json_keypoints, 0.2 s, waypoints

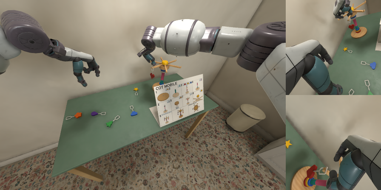R 949 -104 310, 17 -45 -88, 92 40 -3, 16, tips 24 32 134, 26 84 135, 9 54 93. L 662 249 368, 1 0 -100, -92 39 -1, 48, tips 21 -11 153, 21 -105 155, 9 -55 93. Base. Head -2 43. Camera 227 -5 646, 73 -3 -69, -4 -100 0
{"right": {"points": [928.3, -51.0, 415.6, 931.9, -111.8, 310.6, 965.2, -97.2, 309.6], "thumb": [23.8, 32.3, 133.7], "index": [25.7, 84.2, 135.3], "middle": [8.7, 54.0, 92.6]}, "left": {"points": [661.0, 248.9, 487.7, 631.0, 262.4, 367.5, 693.4, 235.9, 368.0], "thumb": [21.5, -11.4, 153.2], "index": [21.3, -104.5, 154.7], "middle": [8.7, -54.6, 92.6]}, "base": [0.0, 0.0, 0.000], "head": [-0.042, 0.756]}

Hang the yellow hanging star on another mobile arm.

{"right": {"points": [957.5, -37.0, 427.8, 931.9, -85.0, 319.3, 966.3, -75.1, 312.9], "thumb": [23.9, 32.1, 133.7], "index": [25.2, 83.7, 135.3], "middle": [8.7, 53.8, 92.1]}, "left": {"points": [661.8, 250.3, 486.1, 631.6, 263.6, 365.8, 693.8, 237.1, 366.3], "thumb": [21.2, -11.2, 153.2], "index": [21.8, -104.2, 154.7], "middle": [8.7, -54.1, 92.3]}, "base": [0.0, 0.1, 0.000]}
